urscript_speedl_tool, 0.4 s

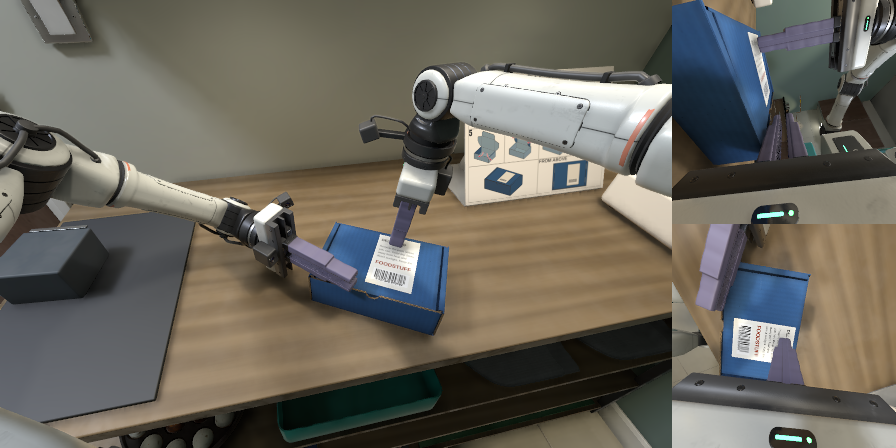R 111 382 385, -8 100 3, 32 0 95, 0. L 18 374 290, 83 1 -55, 0 -100 -3, 10. Base. Head 20 42. Camera 469, 0 67 74, 100 0 0

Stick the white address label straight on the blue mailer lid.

speedl(in_tool([0.002, -0.100, -0.004, 0.00, 0.00, 0.00]), a=5) # right
rq_move(255) # right
speedl(in_tool([0.002, 0.146, -0.069, 0.02, 0.00, 0.00]), a=5) # left
rq_move(115) # left
set_base([0.000, 0.000, 0.000])
set_head([0.00, 0.00])
